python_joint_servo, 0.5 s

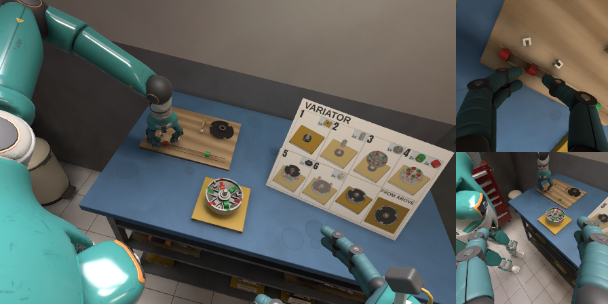R joints 64 52 -16 99 125 -90 50, 403 -97 330, -25 83 -50, 97 25 -5, 126, tips 0 -75 146, 12 74 147, -12 74 147. L joints 71 101 -84 121 -100 65 31, 351 454 46, 7 15 -99, 99 -16 5, 29, tips 0 24 145, 12 -22 147, -12 -22 147. Torso joints 480. Base. Camera 217 -133 687, 37 55 -75, 90 -41 14
right.servo_j([1.110, 0.906, -0.278, 1.727, 2.179, -1.572, 0.879])
right.gripper.move(0.126)
right.move_thumb(0.000, -0.075, 0.146)
right.move_index(0.012, 0.074, 0.147)
right.move_middle(-0.012, 0.074, 0.147)
left.servo_j([1.240, 1.769, -1.461, 2.106, -1.744, 1.133, 0.543])
left.gripper.move(0.029)
left.move_thumb(0.000, 0.024, 0.145)
left.move_index(0.012, -0.022, 0.147)
left.move_middle(-0.012, -0.022, 0.147)
torso.move(0.480)
base.move(0.000, 0.000, 0.000)

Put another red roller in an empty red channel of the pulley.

left.servo_j([1.215, 1.747, -1.471, 2.095, -1.773, 1.108, 0.560])
left.gripper.move(0.015)
left.move_thumb(0.000, 0.016, 0.145)
left.move_index(0.012, -0.014, 0.147)
left.move_middle(-0.012, -0.013, 0.147)
